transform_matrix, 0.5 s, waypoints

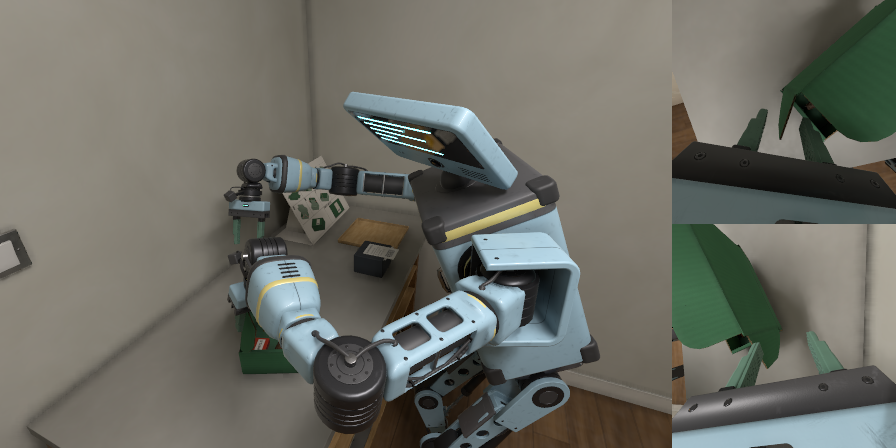R 657 -119 238, 5 37 -93, 99 -14 0, 62. L 565 175 194, 31 -14 -94, -73 -66 -14, 46. Base. Camera 304 798 754, 9 -89 -44, -100 -9 -2
right matrix: 0.134 0.990 0.050 0.657 0.919 -0.142 0.368 -0.119 0.372 -0.004 -0.928 0.238; gripper: 0.062
left matrix: 0.607 -0.734 0.305 0.565 -0.734 -0.665 -0.141 0.175 0.306 -0.139 -0.942 0.194; gripper: 0.046
base: 0.000 0.000 0.000

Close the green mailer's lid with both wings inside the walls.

right matrix: 0.574 0.806 0.143 0.590 0.765 -0.591 0.256 -0.155 0.291 -0.037 -0.956 0.238; gripper: 0.014
left matrix: 0.781 -0.544 0.308 0.529 -0.546 -0.833 -0.087 0.187 0.305 -0.100 -0.947 0.224; gripper: 0.030
